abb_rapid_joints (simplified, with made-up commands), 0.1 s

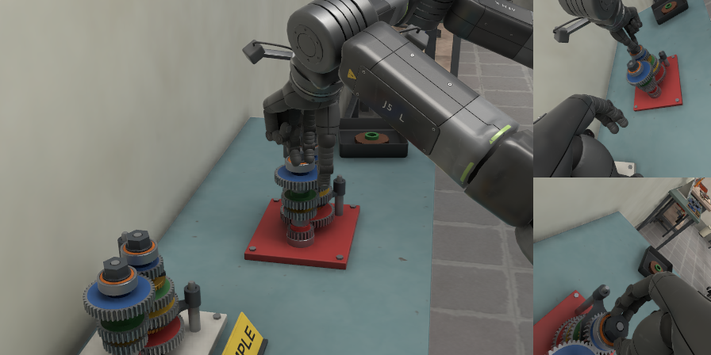R joints 123 -6 -105 65 -84 115 -41, 522 4 1001, 0 -1 -100, 23 -97 1, 17, tips 6 31 123, 24 62 125, 7 65 125, -10 43 56, -22 42 51. L joints 122 67 -85 94 120 -84 -27, 462 305 1079, -1 0 -100, -49 87 0, 60, tips 15 -9 124, 24 -84 126, 6 -85 126, -10 -40 66, -22 -39 60. Torso joints 203. Base. Camera 326 1105 1435, 22 -88 -42, -97 -23 -2
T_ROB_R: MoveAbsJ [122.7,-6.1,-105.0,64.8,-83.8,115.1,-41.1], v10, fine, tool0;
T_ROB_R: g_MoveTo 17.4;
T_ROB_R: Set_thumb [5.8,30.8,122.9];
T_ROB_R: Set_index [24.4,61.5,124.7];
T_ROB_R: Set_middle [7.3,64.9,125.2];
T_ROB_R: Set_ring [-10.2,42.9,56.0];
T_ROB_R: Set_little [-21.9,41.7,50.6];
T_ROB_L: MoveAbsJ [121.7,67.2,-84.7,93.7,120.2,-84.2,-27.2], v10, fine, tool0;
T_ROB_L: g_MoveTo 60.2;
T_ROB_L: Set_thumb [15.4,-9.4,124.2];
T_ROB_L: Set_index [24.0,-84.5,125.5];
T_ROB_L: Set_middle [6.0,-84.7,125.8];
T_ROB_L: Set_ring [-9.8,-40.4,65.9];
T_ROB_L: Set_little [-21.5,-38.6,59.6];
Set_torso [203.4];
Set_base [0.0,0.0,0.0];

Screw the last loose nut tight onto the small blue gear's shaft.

T_ROB_R: MoveAbsJ [122.6,-6.0,-104.9,65.2,-84.3,114.9,-41.9], v20, fine, tool0;
T_ROB_R: g_MoveTo 2.3;
T_ROB_R: Set_thumb [29.8,63.8,108.0];
T_ROB_R: Set_index [20.7,46.3,118.7];
T_ROB_R: Set_middle [5.7,48.0,117.2];
T_ROB_R: Set_ring [-10.7,42.4,55.8];
T_ROB_R: Set_little [-21.5,41.7,50.5];
T_ROB_L: MoveAbsJ [121.6,67.2,-84.7,93.7,120.1,-84.1,-27.2], v10, fine, tool0;
T_ROB_L: g_MoveTo 60.6;
T_ROB_L: Set_thumb [15.8,-9.3,124.0];
T_ROB_L: Set_index [23.9,-84.7,125.5];
T_ROB_L: Set_middle [6.0,-84.9,125.8];
T_ROB_L: Set_ring [-9.9,-40.5,66.0];
T_ROB_L: Set_little [-21.3,-38.6,59.6];
Set_base [0.1,0.1,0.0];
